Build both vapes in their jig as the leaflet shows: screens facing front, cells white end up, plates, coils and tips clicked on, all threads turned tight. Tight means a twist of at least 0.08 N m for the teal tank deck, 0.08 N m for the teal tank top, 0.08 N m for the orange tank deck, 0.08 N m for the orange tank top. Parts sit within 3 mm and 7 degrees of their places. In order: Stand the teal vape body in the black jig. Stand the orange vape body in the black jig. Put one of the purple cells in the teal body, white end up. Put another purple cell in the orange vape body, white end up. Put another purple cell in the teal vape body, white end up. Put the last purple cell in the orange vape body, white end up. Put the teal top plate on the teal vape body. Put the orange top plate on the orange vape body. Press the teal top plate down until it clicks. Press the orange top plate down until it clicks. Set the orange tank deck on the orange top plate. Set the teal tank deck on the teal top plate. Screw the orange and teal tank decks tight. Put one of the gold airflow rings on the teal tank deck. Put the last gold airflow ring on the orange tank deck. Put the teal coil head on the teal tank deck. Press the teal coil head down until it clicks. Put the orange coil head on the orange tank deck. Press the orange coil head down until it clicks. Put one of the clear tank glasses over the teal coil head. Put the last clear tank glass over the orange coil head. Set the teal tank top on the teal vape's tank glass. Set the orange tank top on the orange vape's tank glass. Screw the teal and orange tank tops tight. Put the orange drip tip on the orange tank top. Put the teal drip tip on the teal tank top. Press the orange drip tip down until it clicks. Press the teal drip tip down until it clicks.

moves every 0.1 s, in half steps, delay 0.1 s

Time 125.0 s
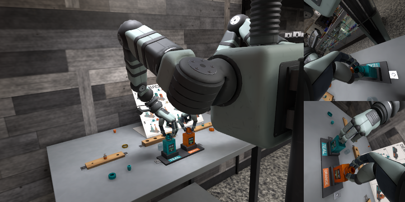C514 R536591456500600500416500554019t512524604i520555606m505556605r492535547e589483462 L511590442501600500416500554019t513477604i520446605m505445605r492465547e491490410

R500498498500578500500e416522469 L502502498500576500500
R498496498500580500500 L502500498500578500500
R498496498500576500500e415508443 L502500498500574500500
R500496496502548500500 L502500498500546500500
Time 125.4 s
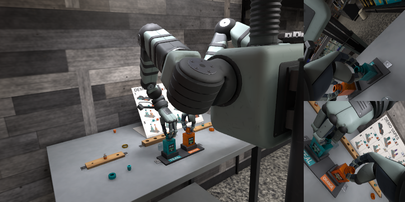C514 R536590456500600500450500587019t512524604i520555606m505556605r492535547e571486453 L511590442501600500452500587019t513477604i520446605m505445605r492465547e507492416

hold
R502498500500504498500
L502500498
R500498498
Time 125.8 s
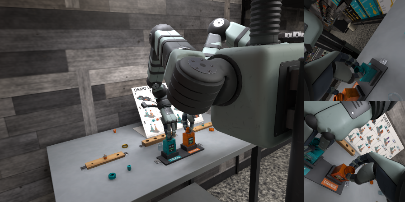C514 R536590456500600500464500593019t512524604i520555606m505556605r492535547e568486451 L511590442501600500464501593019t513477604i520446605m505445605r492465547e510492417

hold
Rt502508498i499496498m500495498r500501500 Lt499493498i500503499m500504498
Rt500502500i500499500m500499500r500501500 Lt500498500i500501500m500501500
R502496498t500499500i500501500m500501500r500499500 Lt500501500i500499500m500499500
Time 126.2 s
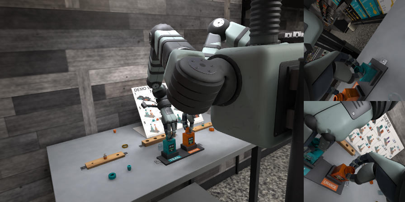C514 R536590456500600500464500593021t512523605i520556606m505557605r492536547e568486451 L511590442501600500463500593020t513477604i520445605m505445605r492465547e510492417

Rr500499500
Rt500499500i500501500m500502500 Lt500501500i500499500m500499500
Ri500501500 Lt500501500i500499500m500499500
Rt500497500i500503500m500504500 Lt500504500i500497500m500497500
Rt500493500i500507500m500507500r500499503 Lt500507500i499492500m500492500r500501503
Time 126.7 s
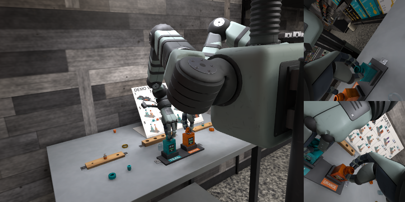C514 R536590456500600500464500593024t512522605i520557606m505558605r492535547e569486451 L511590442501600500463501593023t513479604i520443605m505443606r492465547e510492417

Rm500505500r500499505 Lt500506500i500493500r500501504
Rm500502500r500500505 Li500496500m500496499r500501505
Rt501498500r500500505 Lr500501505
hold
